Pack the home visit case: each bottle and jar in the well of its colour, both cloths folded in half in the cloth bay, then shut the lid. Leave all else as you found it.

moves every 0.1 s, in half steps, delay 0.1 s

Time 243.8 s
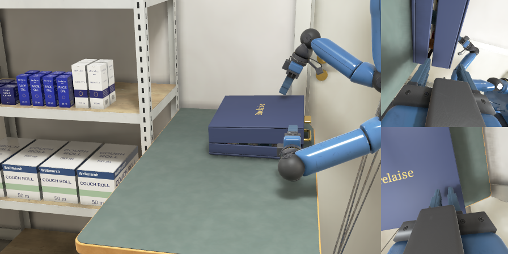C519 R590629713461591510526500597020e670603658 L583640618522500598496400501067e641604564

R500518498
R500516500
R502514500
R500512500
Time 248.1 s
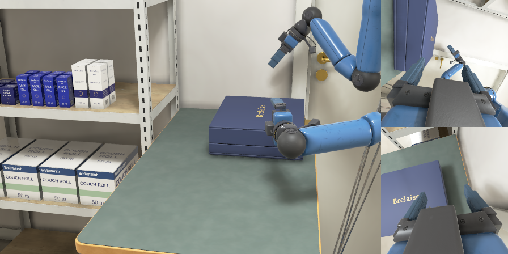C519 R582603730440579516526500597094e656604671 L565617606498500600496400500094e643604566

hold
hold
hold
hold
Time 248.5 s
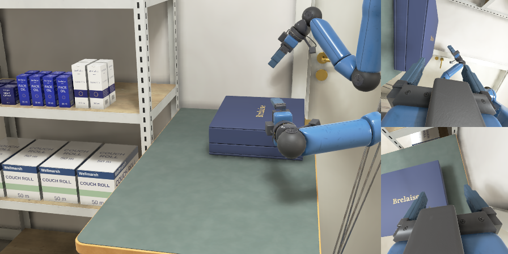C519 R582603730440579516526500597094e656604671 L565617606498500600496400500094e643604566

done
